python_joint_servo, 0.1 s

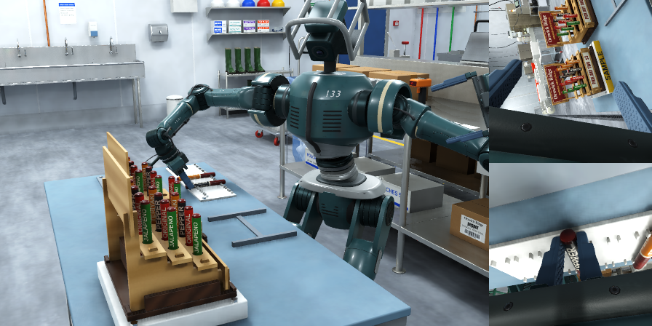R joints 104 97 -124 108 -78 94 41, 224 -441 16, -43 25 -87, -50 -86 0, 17. L joints 20 71 32 83 -44 110 -152, 345 445 366, 28 -90 -34, 14 39 -91, 110. Torso joints 364. Base. Camera 1508 763 567, -77 -58 -26, -59 80 -2
right.servo_j([1.809, 1.694, -2.159, 1.892, -1.368, 1.633, 0.710])
right.gripper.move(0.017)
left.servo_j([0.350, 1.236, 0.561, 1.442, -0.773, 1.912, -2.649])
left.gripper.move(0.110)
torso.move(0.364)
base.move(0.000, 0.000, 0.000)

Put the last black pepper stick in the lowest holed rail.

right.servo_j([1.829, 1.719, -2.102, 1.927, -1.364, 1.693, 0.739])
right.gripper.move(0.013)
left.servo_j([0.349, 1.235, 0.562, 1.442, -0.773, 1.912, -2.649])
